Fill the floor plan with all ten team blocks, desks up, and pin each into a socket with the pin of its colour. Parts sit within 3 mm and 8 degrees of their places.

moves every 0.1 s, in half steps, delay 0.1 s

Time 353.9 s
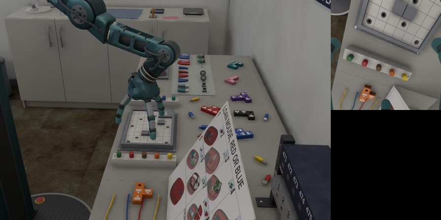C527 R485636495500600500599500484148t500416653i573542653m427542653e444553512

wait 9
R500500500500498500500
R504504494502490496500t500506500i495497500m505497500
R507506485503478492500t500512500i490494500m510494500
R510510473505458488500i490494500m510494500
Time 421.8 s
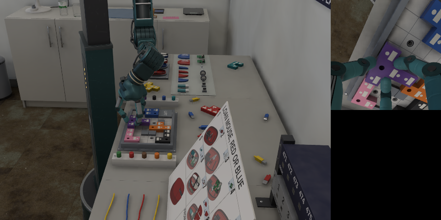C527 R473655533501600501600499495031t500474652i520511651m480511651e480599597

R500510500i498493498m503493498
Ri498493498m503493498
R497502501i498493498m503493498
Ri498493498m503493498
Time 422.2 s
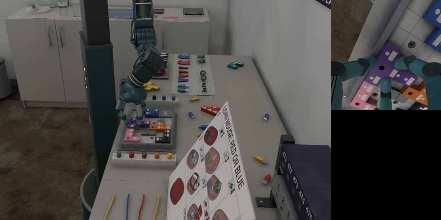C527 R473657533501600501600499495031t500474652i520511651m480511651e480599597

Ri498493498m503493498
Ri498493498m503493498
Ri498493498m503492498
Rt500507497i498495498m503495498
Rt500502499i499498499m501498499
Rt500499500i501500500m499500500
Rt500499500i501501500m499501500
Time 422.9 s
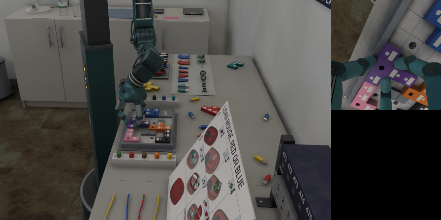C527 R472657533501600501600499495032t500474652i520511651m480511651e480599597

Rt500498500i502501500m498501500
Rt500498500i503502500m497502500
Rt500498500
Rt500499500i503502500m497502500
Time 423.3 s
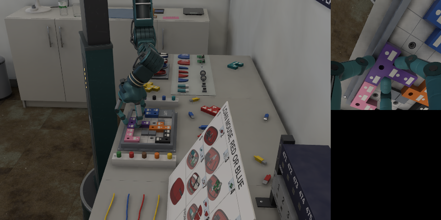C527 R473657533501600501600499495036t500471652i522513651m478513651e480599597

R500498500i503502501m497502501
R500490500t500499500
R502482501i502501501m498501501
R502486501
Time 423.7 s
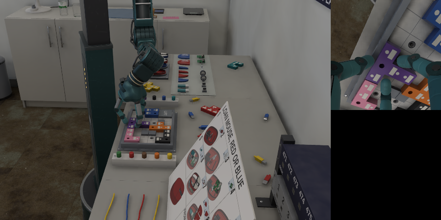C527 R472656533501600501600499495043t500470652i525515652m475515652e480599597

Ri501501500
hold
hold
R498492499t500494500i505503500m494503500
R500484500t500489500i510506500m489506500
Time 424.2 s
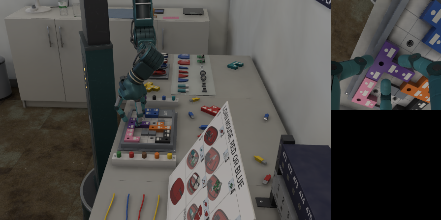C527 R473654533501600501600499495044t500469652i527515652m474515652e480599597

R511478500500496500500t500484500i514508500m485508500
R523474501502492501500t500487500i512507500m488507500
R548476505502486501500
R572484508502480501500
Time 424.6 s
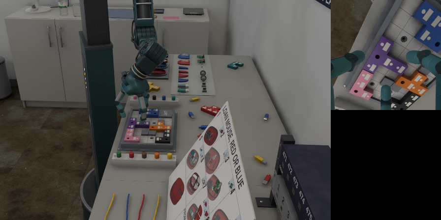C527 R476649533500600501600500499076t500453652i540523652m460523653e481599597

R595494516502472501500
R608500521502466501500
R611502529501466498500
R612502533501466498500
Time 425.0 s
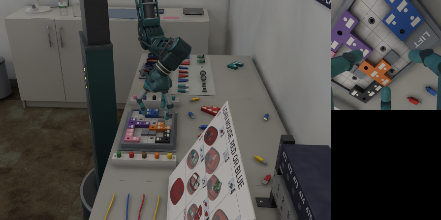C527 R497648537499600502598501521080t500452652i542524652m458524652e487599598

R609500539500464500500
R607500545500464500500
R604500552501466498500
R601498559499466497500
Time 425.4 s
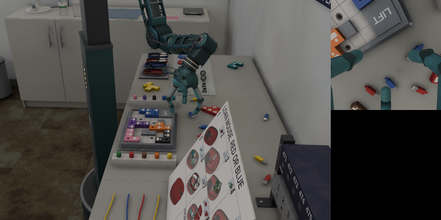C527 R521648546498600502588501547080t500452652i542524652m458524652e495599602

R595498563499466497500
R590498565499468497500
R574504557499472497500
R555512545499478497500
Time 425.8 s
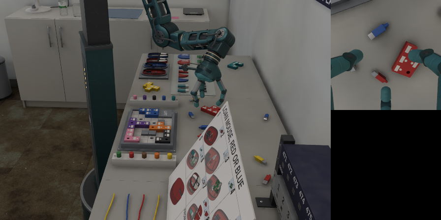C527 R542648560498600500574501567080t500452652i542524652m458524652e501598608

R533520529502486496500
R517528516
R507532505501498498500
R502530501
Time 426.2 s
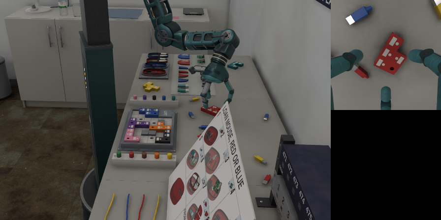C527 R548653566500600500568500573080t500452652i542524652m458524652e503598611

R498522499
R498514499
hold
R499502502
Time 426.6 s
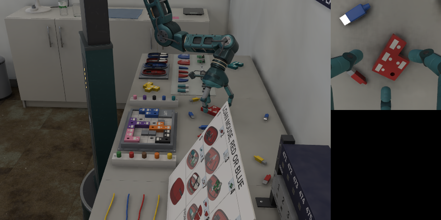C527 R549657565500600500568500574080t500452652i542524652m458524652e503598611

hold
R500500500
R500502500t500503500i498499500m502499500
R501512498t500508500i493496500m507496500
R501524498t500512500i490494500m510494500
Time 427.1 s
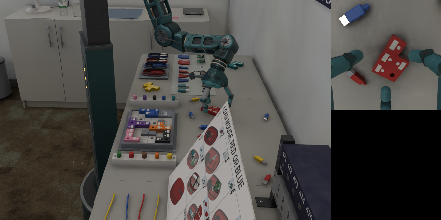C527 R548658566500600500568500574079t500453652i541524652m459524652e503598611

R500520500t500512500i490494500m510494500
R500510500t500512500i490494500m510494500
R500504500t500512500i490494500m511494500
Rt500511500i501500500m499500500
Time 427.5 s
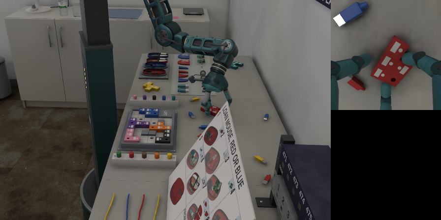C527 R549661565500600500568500574054t500467652i532519653m468518653e503598611

Rt500512500
Rt500500499i495497498m506497498
Rt500500498i490494497m511494497
Rt500502497i485492496m516491496
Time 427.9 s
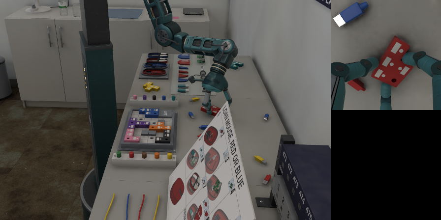C527 R549662565500600500568500574049t500477652i532519653m468518653e503598611

Ri485492496
hold
Rm514492495
R500492500
R500484500
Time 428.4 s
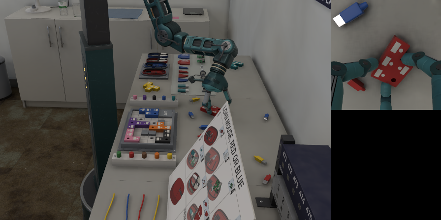C527 R548661565500600500568500574046t500478650i532518653m469518653e503598611

R500472500
R498460499
R494452498500502500500
R488450493500504500500
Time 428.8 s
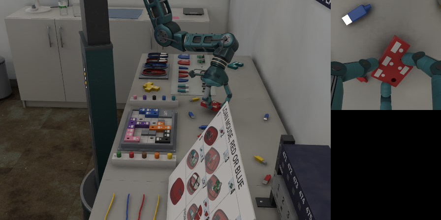C527 R548654565500600500568500573046t500478650i532518653m469518653e503598611

R468460482502508501500
R444474472504516502500
R420488462504522500500
R401498457504528500500
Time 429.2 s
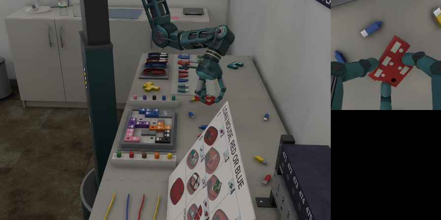C527 R539647561500600501574499567046t500478650i532518653m469518653e500599610

R390502458503532499500
R388502462501532498500
R385500465501534498500
R384500471502534496500
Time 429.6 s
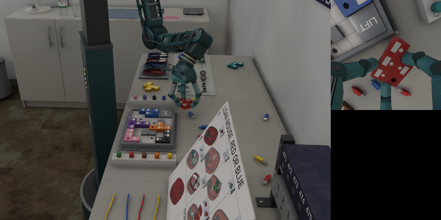C527 R515647552503600504588496548046t500478650i532518653m469518653e490601609

R383500479502536496500
R381498485501538498500
R384498493503540499500m514493495
R392498499503542497500m514493495
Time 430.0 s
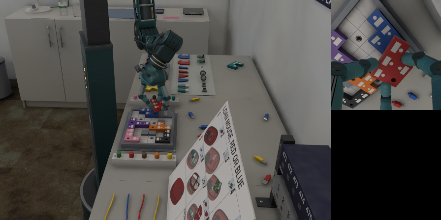C527 R490647548507600504597492521046t500478650i532518653m469518653e482602610

R412504503502536496500m514493495
R437512506503528499500m514493496
R465520505502516501500m514493496
R486524503502506501500m515493496
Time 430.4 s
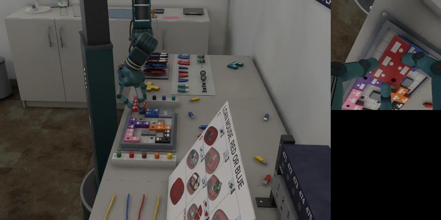C527 R473648548511599504599489497046t500478650i532518653m469518653e477603610

R497520501m515493496
R500514500i485492495m515493495
Ri485493495m515493495
Ri485493495m515493495
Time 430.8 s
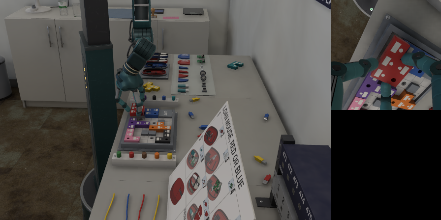C527 R472653549511599504599489496046t500478650i532518653m469518653e477603610

Ri485493495m515493495
Ri485493495m515493495
Ri485493495m515493495
R500500500i485493495m515493495
R501502503i485493495m515493495
R501506503502500501500i485493495m515493495
R500508500i485493495m515493495
